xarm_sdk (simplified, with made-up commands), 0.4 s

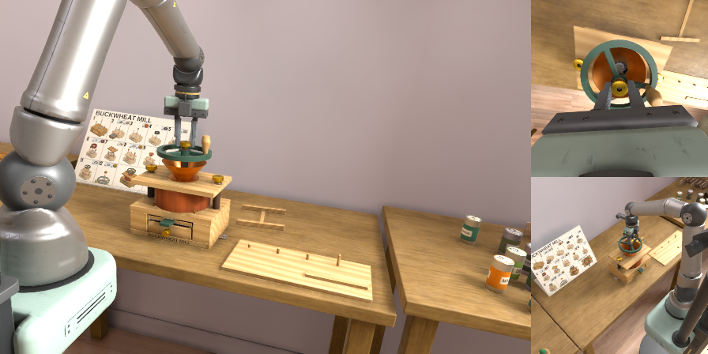R 479 -78 262, 0 0 -100, 25 -97 0, 28. Base. Camera -475 -470 499, 94 16 -30, 20 -98 10
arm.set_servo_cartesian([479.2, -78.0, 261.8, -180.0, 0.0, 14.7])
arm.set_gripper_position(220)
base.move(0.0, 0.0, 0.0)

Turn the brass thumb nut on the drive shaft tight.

arm.set_servo_cartesian([479.2, -78.0, 261.8, -180.0, 0.0, 15.7])
arm.set_gripper_position(297)
